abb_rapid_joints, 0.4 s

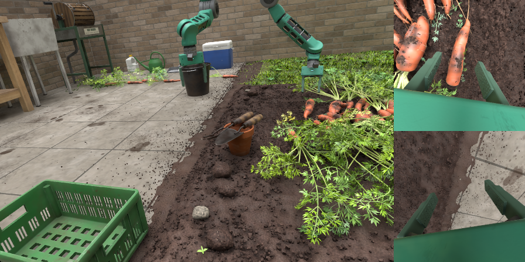R joints 20 -23 8 98 151 98 -64, 287 -336 352, 2 1 -100, 25 -97 0, 104. L joints 71 -35 14 65 50 -62 77, 136 304 186, 40 -20 -90, -45 -89 0, 72. Torso joints 12. Base. Camera 1587 -293 626, -92 -4 -38, 0 99 -12
T_ROB_R: MoveAbsJ [20.0,-23.3,8.1,97.8,151.0,97.8,-64.2], vmax, fine, tool0;
T_ROB_R: g_MoveTo 104.0;
T_ROB_L: MoveAbsJ [70.9,-35.1,14.3,65.3,50.1,-62.4,76.8], vmax, fine, tool0;
T_ROB_L: g_MoveTo 72.4;
Set_torso [11.9];
Set_base [0.0,0.0,0.0];

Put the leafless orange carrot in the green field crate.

T_ROB_R: MoveAbsJ [19.9,-23.3,8.1,97.8,151.0,97.7,-64.1], vmax, fine, tool0;
T_ROB_L: MoveAbsJ [70.9,-33.8,13.5,63.7,49.8,-61.1,76.0], vmax, fine, tool0;
Set_base [0.1,-0.1,0.0];
